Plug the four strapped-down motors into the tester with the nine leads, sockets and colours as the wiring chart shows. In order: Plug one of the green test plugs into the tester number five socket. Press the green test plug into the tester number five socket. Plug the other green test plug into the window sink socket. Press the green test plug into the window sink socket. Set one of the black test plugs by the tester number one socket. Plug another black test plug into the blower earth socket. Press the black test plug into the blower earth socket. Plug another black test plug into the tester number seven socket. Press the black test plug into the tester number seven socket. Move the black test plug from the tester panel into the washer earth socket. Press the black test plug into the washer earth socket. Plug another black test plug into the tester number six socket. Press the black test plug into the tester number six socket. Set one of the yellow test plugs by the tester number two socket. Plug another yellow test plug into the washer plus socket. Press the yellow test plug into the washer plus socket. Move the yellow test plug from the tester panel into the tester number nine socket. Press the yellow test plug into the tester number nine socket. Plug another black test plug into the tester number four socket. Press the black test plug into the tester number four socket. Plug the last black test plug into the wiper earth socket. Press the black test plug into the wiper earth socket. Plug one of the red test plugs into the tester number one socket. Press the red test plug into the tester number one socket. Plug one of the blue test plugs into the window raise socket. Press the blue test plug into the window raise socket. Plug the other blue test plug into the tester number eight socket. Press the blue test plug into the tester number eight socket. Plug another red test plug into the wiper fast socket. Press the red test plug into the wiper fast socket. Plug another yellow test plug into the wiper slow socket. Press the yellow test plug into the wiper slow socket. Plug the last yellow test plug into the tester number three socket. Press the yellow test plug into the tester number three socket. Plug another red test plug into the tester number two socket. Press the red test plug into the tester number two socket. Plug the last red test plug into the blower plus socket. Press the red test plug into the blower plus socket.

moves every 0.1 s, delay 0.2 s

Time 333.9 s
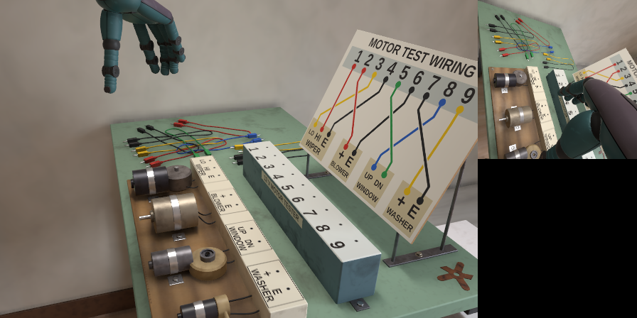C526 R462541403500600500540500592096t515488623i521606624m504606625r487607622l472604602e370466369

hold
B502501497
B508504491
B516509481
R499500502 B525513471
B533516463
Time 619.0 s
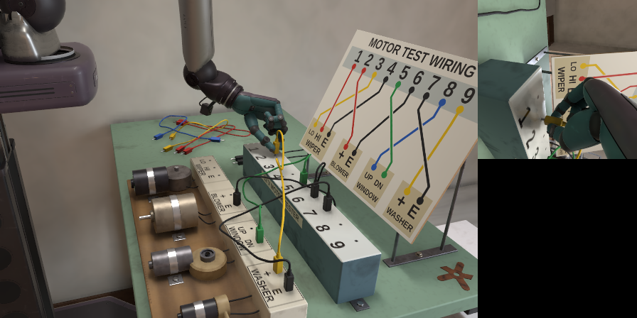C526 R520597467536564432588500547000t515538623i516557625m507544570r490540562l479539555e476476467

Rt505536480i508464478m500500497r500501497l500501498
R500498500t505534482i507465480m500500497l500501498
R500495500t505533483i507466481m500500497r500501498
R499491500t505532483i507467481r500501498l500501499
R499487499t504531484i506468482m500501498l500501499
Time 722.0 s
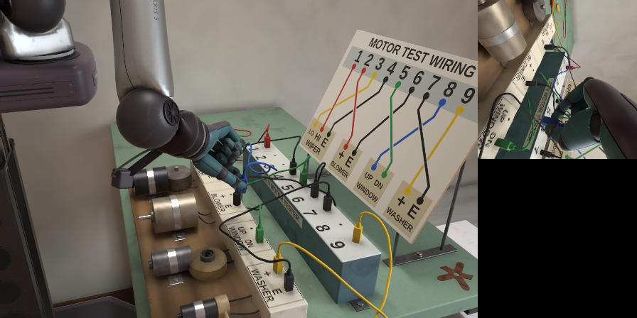C526 R499592406571569510486500599000t518536624i516557625m506546562r489543556l478542551e461479414

R515515506t502521491i504480491r500500499
R513504506t502520492i504481491
R507500504t502518494i503483493
hold
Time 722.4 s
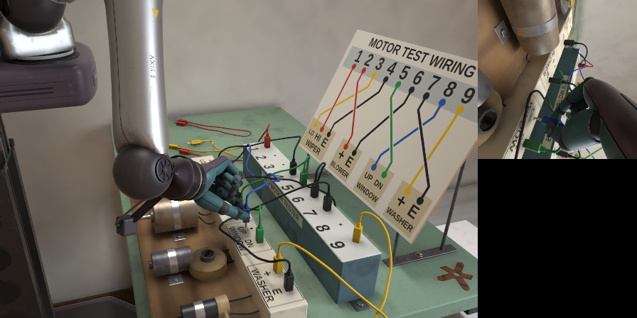C526 R503601406576564511486500599000t518536623i517557625m506546562r489543556l478542551e464486411

Ri498482492
hold
hold
Rt504518492
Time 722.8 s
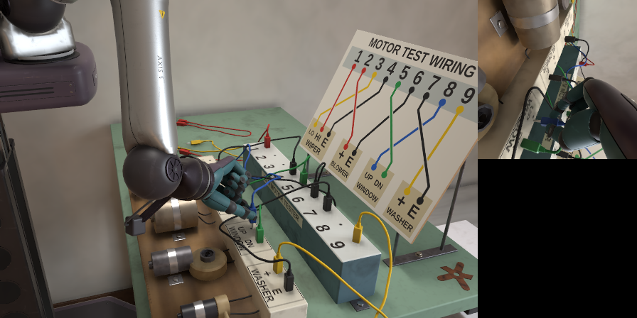C526 R504601407576564511486500599000t517536624i519557625m506546562r490543555l478542551e464486411

hold
R498499501
hold
hold
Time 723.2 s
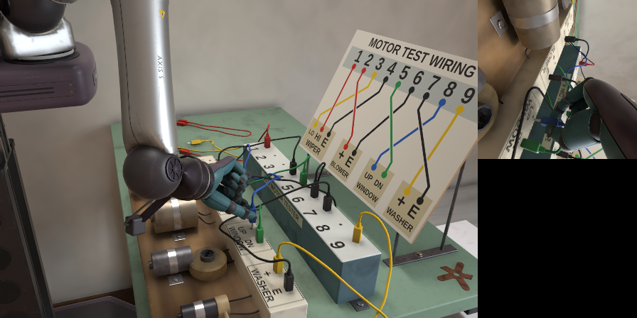C526 R504601407576564511486500599000t518536624i519557625m506546562r490543555l478542551e464486411

hold
R499499501504500499500
R499499500508500499500
R498500500
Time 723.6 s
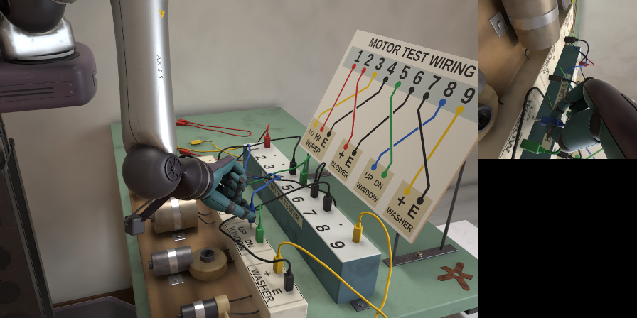C526 R504601407576564511486500599000t518536623i519557625m506546562r490543555l478542551e464487411

R498502500
R499503501t504518493i501482492
R499505501
R499504501
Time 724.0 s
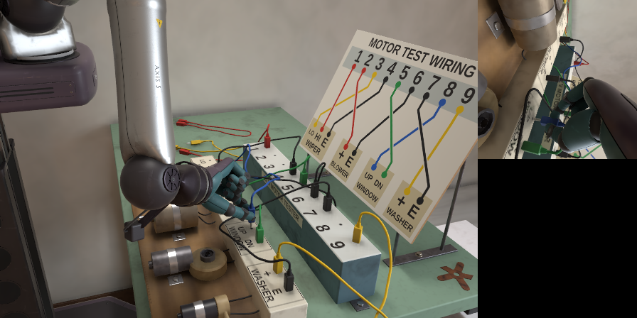C526 R504602407576563515486493599000t518536623i519557625m506546562r490543555l478542551e463489409

hold
hold
Rt503522491i502478490
Rt504526488i503475487
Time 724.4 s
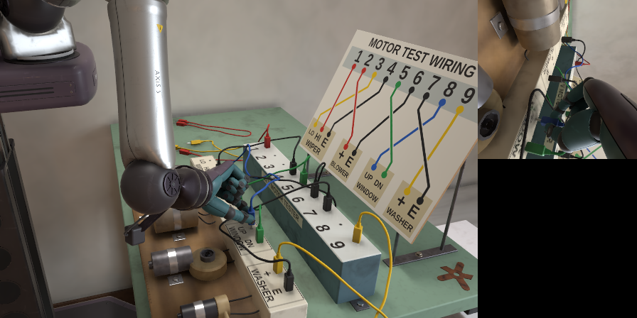C526 R504603407576563515486493599000t519536623i518557625m506546562r490543555l478542551e463490408

Rt505530485i505471484
Rt505529486i505473485
R499499501t505525489i505477488
Rt504526489i505476488
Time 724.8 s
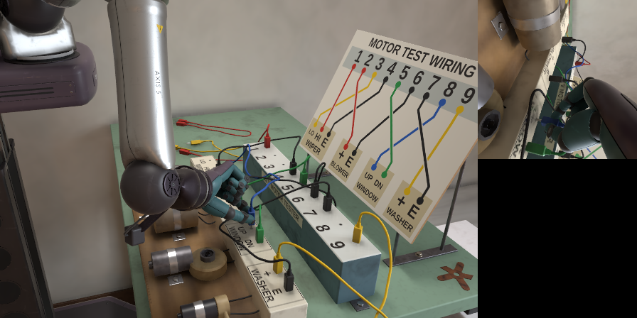C526 R504603407576563515486493599000t519537623i516557624m506546562r490543555l478542551e463490408

R499500500t504527488i505475488
R499501500t504526489i505477489
R499502500t504525489
Rt504524490i505478489
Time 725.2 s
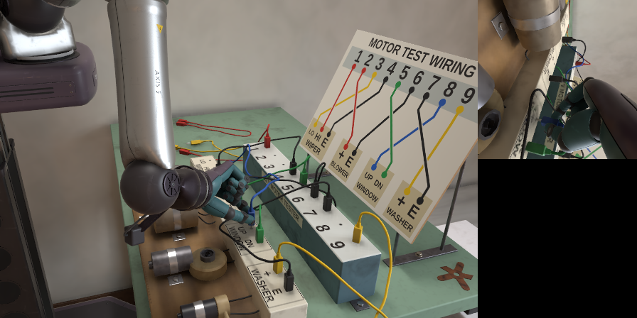C526 R504603407576563515486494599000t519537623i516557624m506546562r490543555l478542551e463490408

R500503501
R500503501t503522491i504478490
R500504501
R499504501
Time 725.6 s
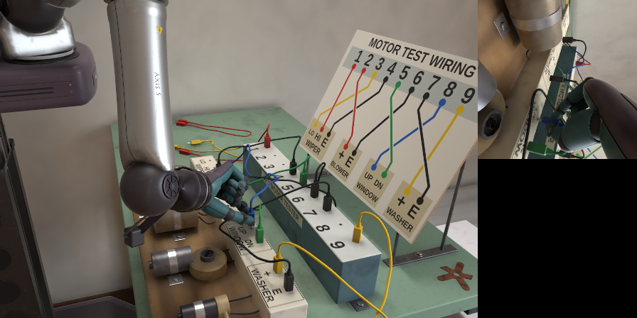C526 R503603406576563515486493599000t518537623i516557624m506546562r490543555l478542551e463491408

hold
R499502500
hold
Rt504521491
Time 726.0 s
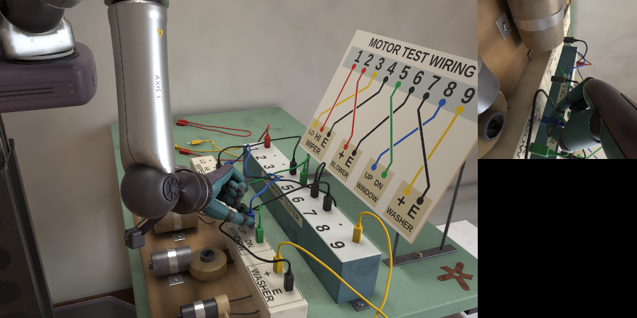C526 R503604407576563515486493599000t518537623i518558625m506546562r490543555l478542551e464492408

hold
Rt503516494i501483493
R499501500t501506498i500494498
R499500501t500499500i501501500
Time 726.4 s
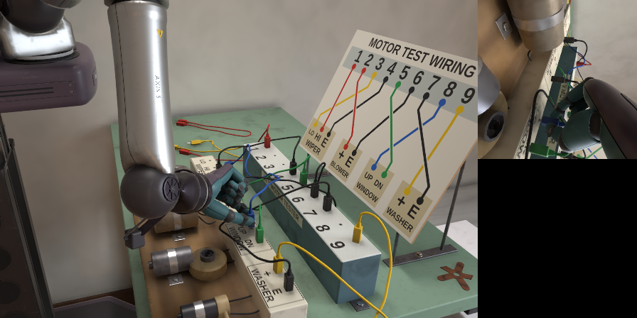C526 R503604407576563515486493599000t518537623i517558625m506546562r490543555l478542551e464492408

Rt500499500i501501500
R500499501i501501500
R500494500
R501489501t501500500
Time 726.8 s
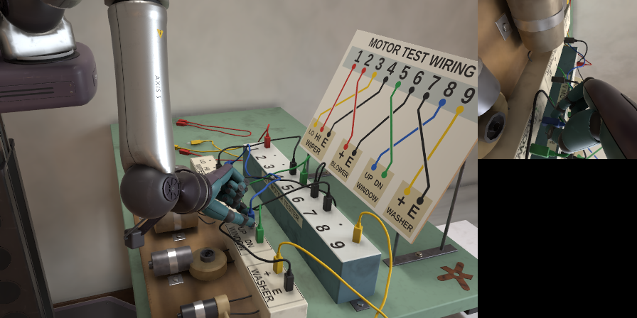C526 R503604407576563515486493599003t517535624i517560625m506546562r490543555l478542551e464492408

R501486501i500499500
R500487502
R499491501i500498499
R499495501
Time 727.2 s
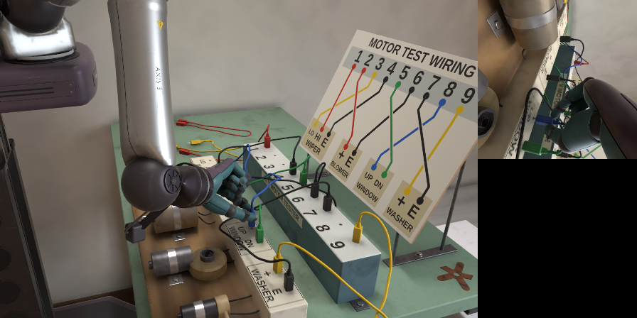C526 R504601407576563515486493599003t518535624i518560625m506546562r490543555l478542551e463489409

Rt499498500i499500500m500499505r500499502l500499501
Rt498498501i498502501m500498507r500498506l501498505
Ri498503501m500499508r500498505l500499504
Rt498499501m500499505r500499507l501499506
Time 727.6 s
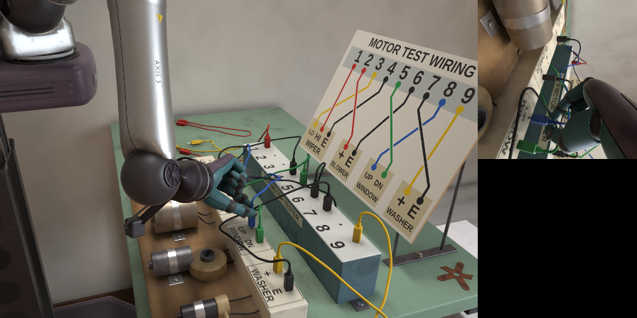C526 R504600407576563515486493599004t517533624i517560625m506544566r490542558l478540552e463488410

Rt499505500i500496500m500500506r500499506l501499505
Rt499506500
Rt499506500
Rt499505500i500495500
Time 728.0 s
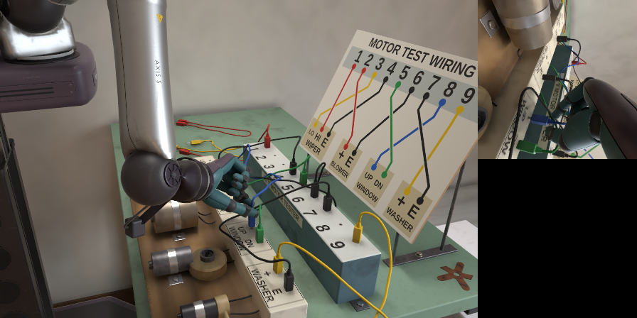C526 R504600407576563515486493599000t515536625i516558625m507544574r490540565l479539559e463488410

Rt500505500
Rt500503499i500498499
Rt501512496i502489496m500500498r500500498l500501499
Rt502518493i503483493m500500497r500500497l500500497
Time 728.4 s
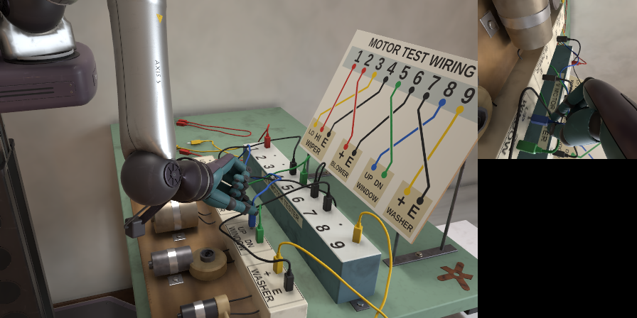C526 R504600407576563515486493599000t515539625i516556626m507544575r490540566l479539559e463488410

Rt502520493i503481493l501500497
R499500501m500500497r500500497l501501497
R499502500m500500497r500500497l501501497
R500505500m500500497
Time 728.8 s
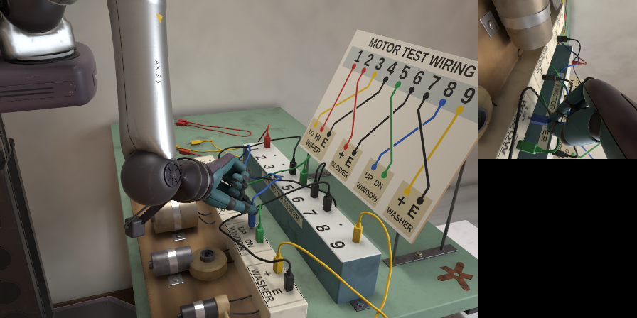C526 R504600407576563515486493599000t515540625i516556626m507544571r490540563l479539556e463488410

R500507500m500500497r500500497l500500498
R500508500
R499509500i504481492m500500497r500501497l500500498
R499510500
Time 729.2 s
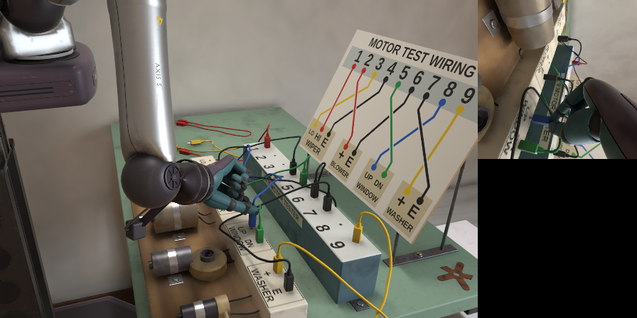C526 R504601407577562515486493599000t512541624i516556626m507544568r490540559l479540554e463489409

R499512500m500500497r500501498l500501498
R500515498t503513495i496485494m500500497r500501499
R502511499t507514495m500501498r500502499
Rt510515495i495486494
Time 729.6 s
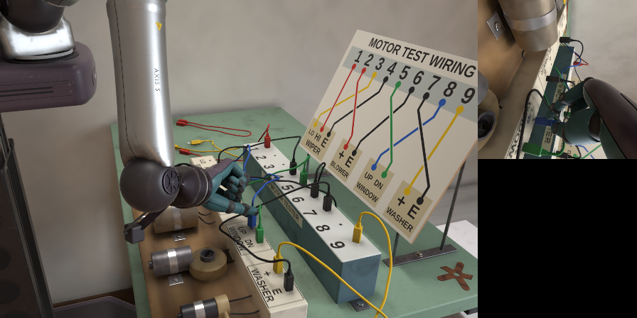C526 R503603407576562516486493599000t506542623i524554626m507544564r490541557l478541551e463491408

Rt513517495i501483493
Rt514519494i503482493l500501500
hold
hold
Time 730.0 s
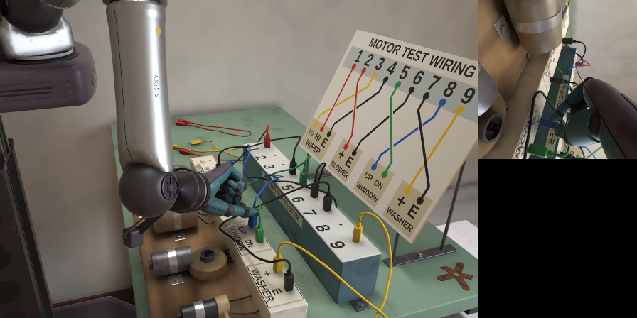C526 R503604407576563516486493599000t502541623i516555626m507545563r490543557l478541551e464491408

R503504500
R502504499
R501506499
R502507499
R502508499t514514496i502486494
Rt514508499i501491497m500500501l501499501
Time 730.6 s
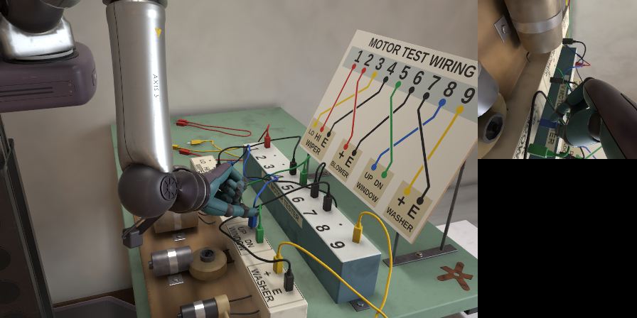C526 R503604407577562516486493599000t502541623i516555626m507545563r490543557l478542551e464492408

Ri501492497m500499503r500499502l501499502
hold
Rm500499503r500499503l500499503
hold
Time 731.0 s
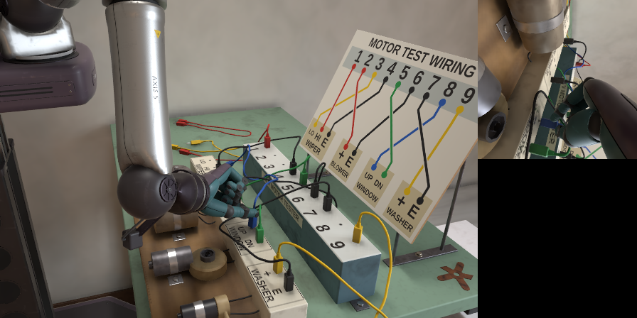C526 R503604406577562516486493599000t501541623i516555626m507544566r490542558l479541553e463492408

hold
hold
hold
R500506500
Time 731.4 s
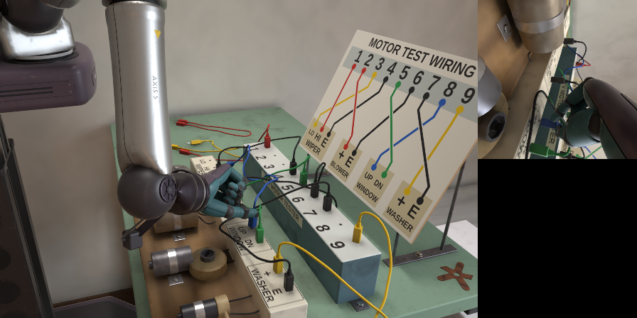C526 R503604406577562516486493599000t501541623i516556626m507544567r490542560l478540555e463492408

R499507500
R499508500
R500510500
Rt514510499i502490497m500500501
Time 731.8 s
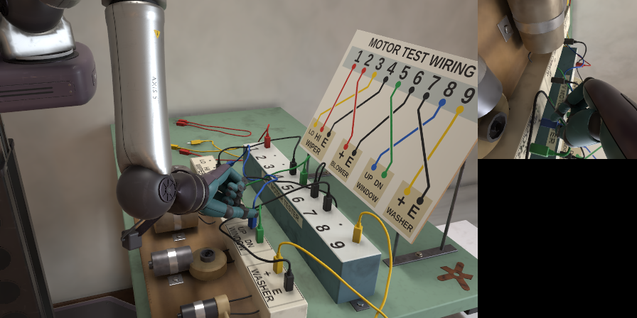C526 R502604406577562515486493599000t502541623i516556626m507544567r490542560l478540555e463492407

Rt514511498i502488496m500501500
Rt514513498i502487496m500500499r500500499l501500499
Rt514514497i502486495l501501499
hold
Rt515516496i503484494m500501498r500501498l500501498
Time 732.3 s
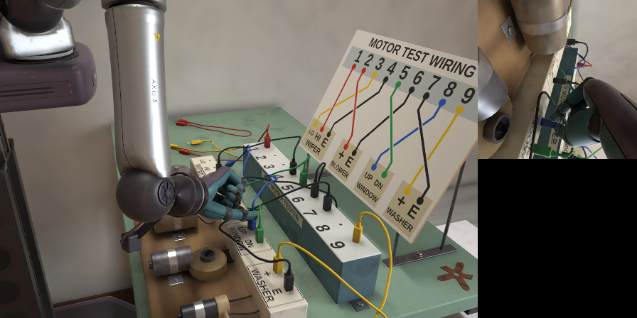C526 R502605406577562515486493599000t501541623i516555626m507544567r490542559l479540554e463493407

R501505501t514513497i502486495m500501499r500500499l500500499
R500502501t514504499i501495497m500500502r500500502l500500502
R499500501t511493501i499505499m500500504r500499503l500500504
R499499500t511489502i499509500m499499507r500497505l500499503
R499498500t513489502i499510501r500498504l500499502
R498499500t514489502m500499504l500500502
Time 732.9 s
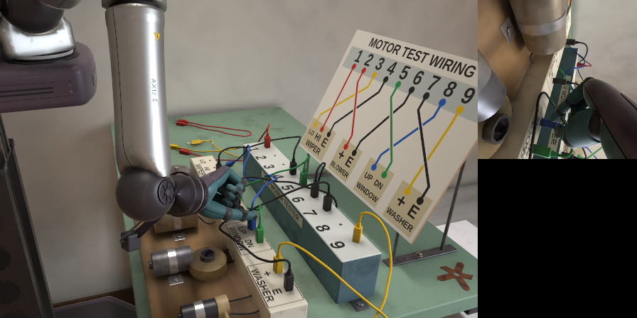C526 R502605406577562515486493599000t504539622i516557625m507544569r490541561l478541556e463492408

Rt507496500i500502500m500500502r500500502l500500502
R498499501t501500500
R491494499t498502500i500499500r500500502e494494497
R478485498r500501501l501499501
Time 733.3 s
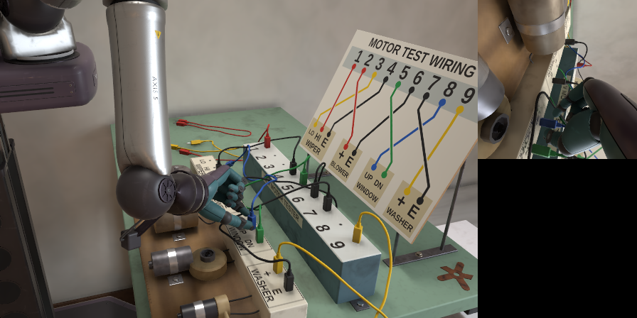C526 R502604406576563515486493599011t518528624i515564626m506543574r490540565l478540558e463492408

R469472501500503501500
R469459508500507504500
R476455523499511506500
R486460540499513508500
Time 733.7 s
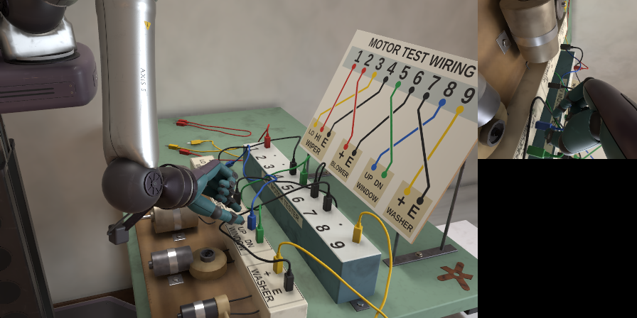C526 R495599406576563514488493599009t516530624i516564626m506544574r490540566l479539559e459483408

R494471555499515509500
R498481563499515509500
R499488567500515509500
R499492568500515509500
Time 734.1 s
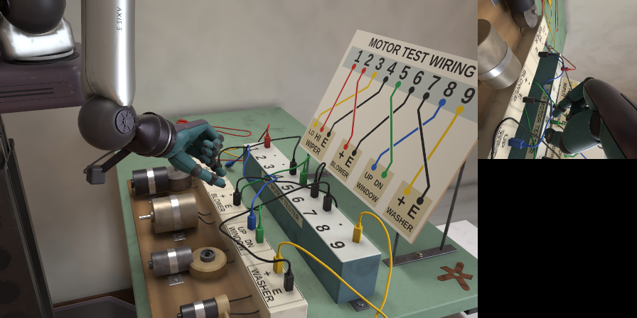C526 R491586419571570501504494600009t515530624i516564626m506544574r490540566l479539559e456465422

R499495568501515510500
R499497568501515510500
R499498567502515509500
R498499567502515509500
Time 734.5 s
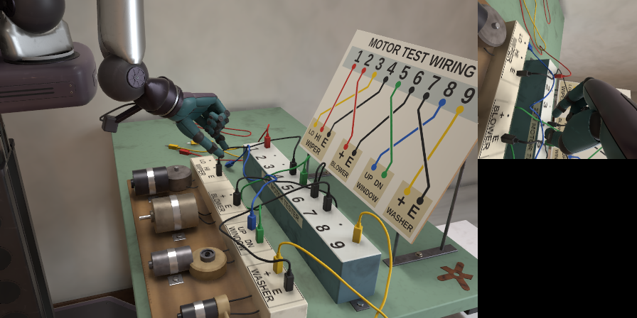C526 R490584441562578489523496597009t515530624i516564626m506544574r490540566l479539559e455456437

R498500567503515509500
R499501567503515509500
R499503566503515508500
R499506565503515508500
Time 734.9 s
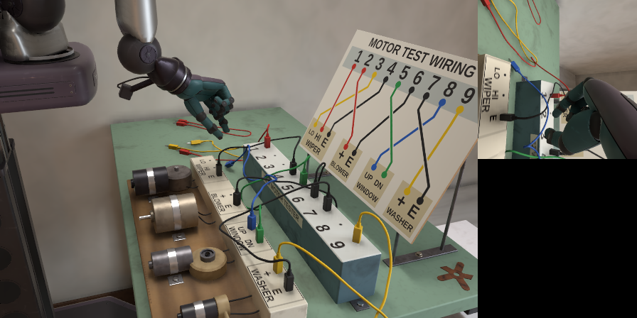C526 R490584464550584481540497592009t515530624i516564626m506544574r490540566l479539559e454452453

R499515561504515508500
R500527554505515508500
R502538541505515508500
R503546525505514507500
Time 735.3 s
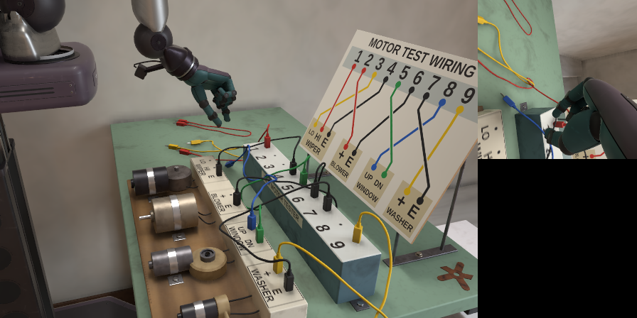C526 R490588486538589476556498583009t515530624i516564626m506544574r490540566l479539559e457454471

R504547511504512506500
R504543502504510504500
R503531499503508503500
R502517498
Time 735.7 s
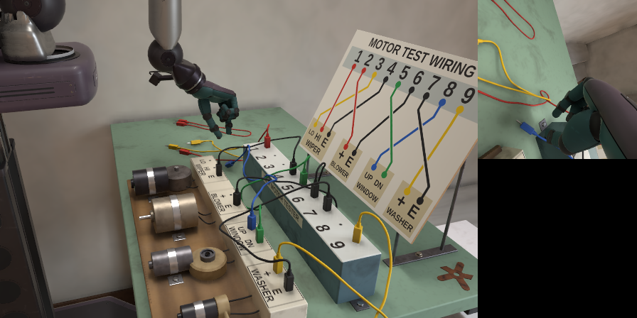C526 R490603495526594476568500573009t515530624i516564626m506544574r490540566l479539559e469468479

R500507499
hold
R499500499
hold
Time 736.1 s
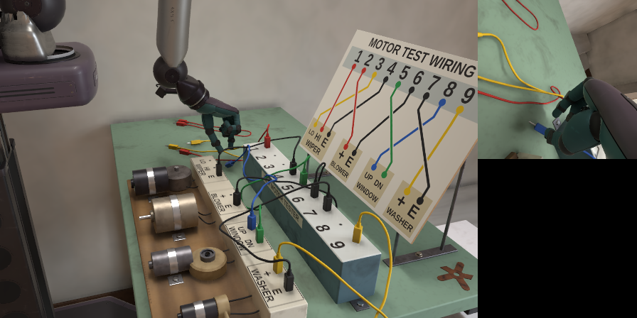C526 R491610494523595477572500569009t515530624i516564626m506544574r490540566l479539559e472473480

hold
hold
hold
R500499498
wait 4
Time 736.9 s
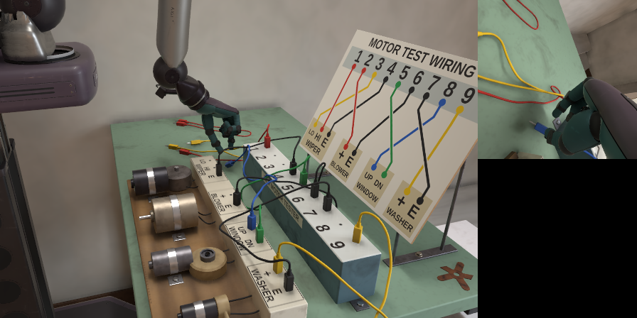C526 R491609494523594477572500569009t515530624i516564626m506544574r490540566l479539559e472473479

R505508494497504498500t500498500i500501500e505510506
R509516489495508495500
R508522490493509495500
R504522494494508495500
R501518498
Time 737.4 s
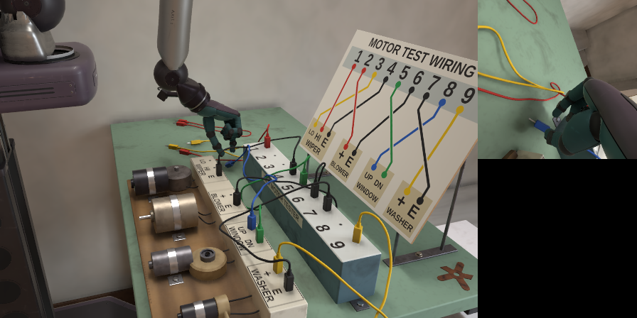C526 R493613492524593472576500565011t515528624i516565626m506544574r490540566l479539559e475478483

R500513499
R500508499
hold
R499501499
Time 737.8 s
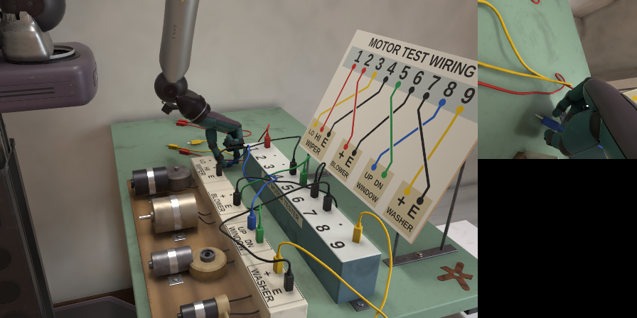C526 R494619491526591467579500561011t515528624i516565626m506544574r490540566l479539559e477484487

hold
hold
R499498499
R499496499
hold
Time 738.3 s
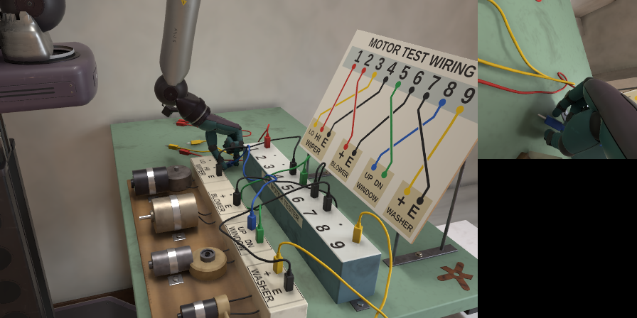C526 R494619491526591467579500561011t515528624i516565626m506544574r490540566l479539559e477485487

hold
hold
hold
Rt500506500i500494500
